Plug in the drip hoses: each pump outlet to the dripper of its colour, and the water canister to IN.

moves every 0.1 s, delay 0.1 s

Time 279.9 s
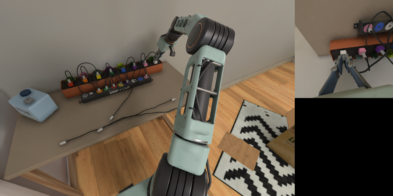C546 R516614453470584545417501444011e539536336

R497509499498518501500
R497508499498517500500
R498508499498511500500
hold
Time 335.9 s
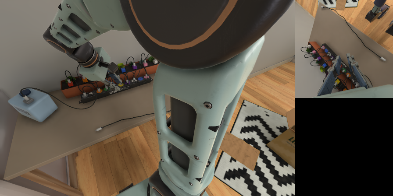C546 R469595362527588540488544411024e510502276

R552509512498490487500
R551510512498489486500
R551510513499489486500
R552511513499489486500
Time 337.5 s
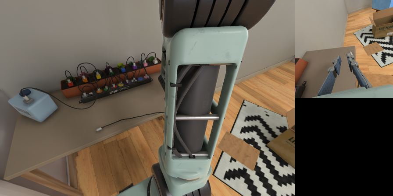C546 R560619384554559560570509429025e514505293

R525528512500493493500
R513521508500496497500
hold
R500502501
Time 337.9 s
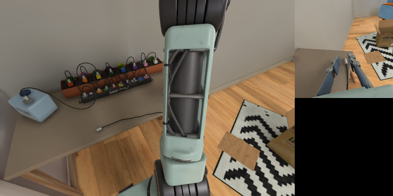C546 R572631388554554565577500436032e516513311

hold
R500500501
hold
R500501500500500499492
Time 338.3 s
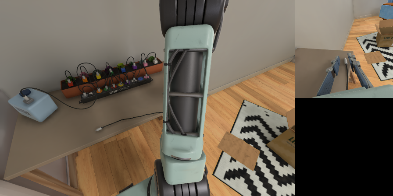C546 R572631389553554565577500437032e517513312

R500506500
R500512500500501500500
R500514500
R500513500
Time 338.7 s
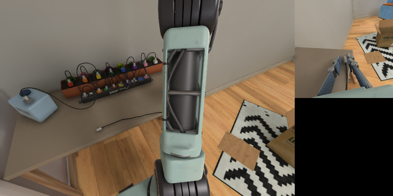C546 R572636388554553565577500436024e516516317

R501509500
R501506500
R500503500
hold
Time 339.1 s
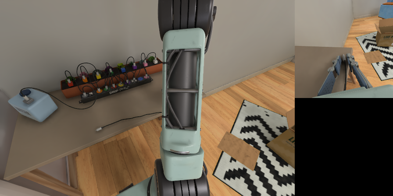C546 R572638389554553565577500436024e517518319

hold
R499501500500500500476
hold
hold
R500500500
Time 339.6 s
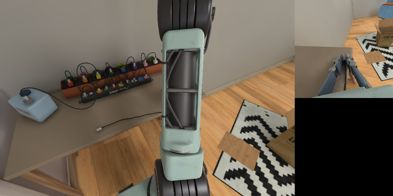C546 R572639389555553565577500436012e517518320

hold
hold
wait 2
R500489500501503501500
R499478501502507503500
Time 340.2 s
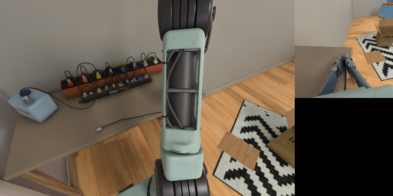C546 R572639388554553565577500436011e517518320

R497471501503511505500
R495469501504515506500
R493468502506517506500
R491468502506517507500
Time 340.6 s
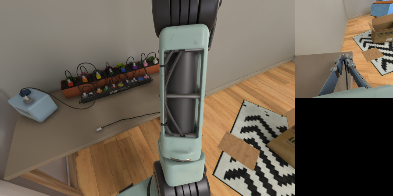C546 R571627389561554558565508425011e513512309

R489469502506516508500
R487470501506516508500
R484472501507516509500
R481475502507516510500
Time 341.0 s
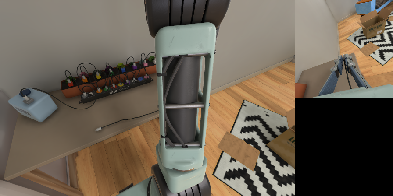C546 R566613390568556547543522412011e510507299

R479477502506516510500
R476480502506515510500
R475483501506514510500
R473486502506514511500
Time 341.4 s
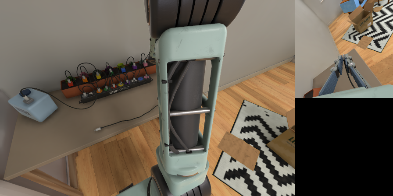C546 R557603391569562537518535408011e510506294

R472490502506514512500
R472493502505514512500
R472495503505514513500
R473498503505513513500
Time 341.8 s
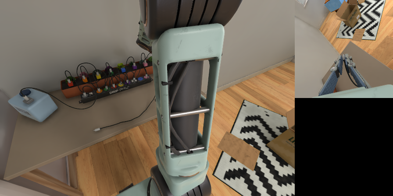C546 R544598391564571529491544411011e509506294

R473500503505513513500
R474501503505513513500
R474503503504513514500
R475504503504512514500
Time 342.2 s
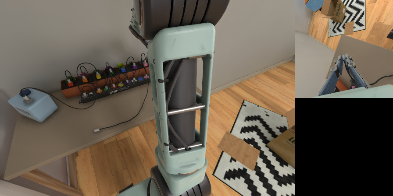C546 R532598393554581522464547419011e507507296

R476505504504512514500
R477507504503512515500
R478508504503512515500
R478508504503512515500
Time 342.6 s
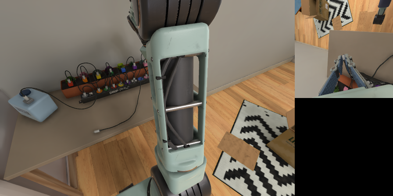C546 R521600394540590518440540431011e507508299

R479510504502512514500
R480511505502512515500
R481512506502512515500
R483513507502511515500
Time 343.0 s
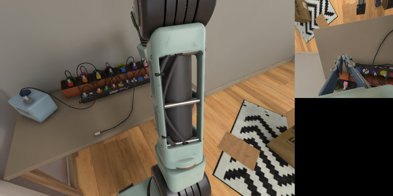C546 R511604396523596515421527446011e507509302

R482515507506508514500
R482516508511506513500
R482516509514506512500
R484517511514506512500
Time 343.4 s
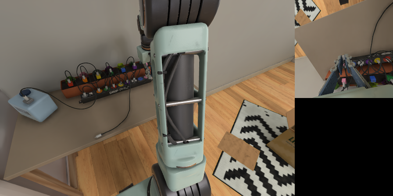C546 R502612400503597525409513461011e509509302

R485517513514505512500
R486516516514505511500
R485515521512505510500
R484514525509505508500
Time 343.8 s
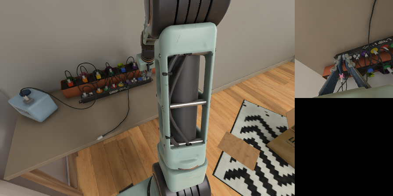C546 R496619407490589545404504471011e511509303

R484509528505503505500
R485505527
R491503516
hold
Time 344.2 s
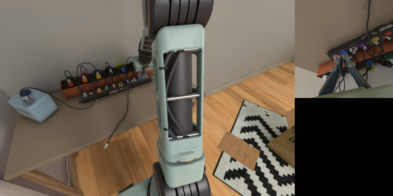C546 R490623417487585551403500475011e509512310

hold
R500499500
hold
hold
